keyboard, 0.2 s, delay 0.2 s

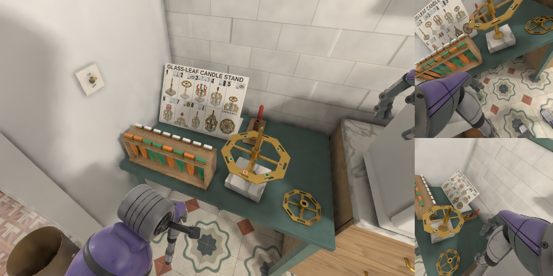R 355 228 268, 0 100 -1, -10 1 99, 41, tips 15 19 124, 24 75 125, 6 75 125, -10 40 66. L -81 526 161, -5 94 -34, -14 -35 -93, 96, tips 15 12 123, 23 -106 124, 6 -106 125, -10 -40 67. Base. Camera 1400, 0 71 70, 100 0 0

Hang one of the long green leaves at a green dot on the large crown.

B 4 -26 0.1
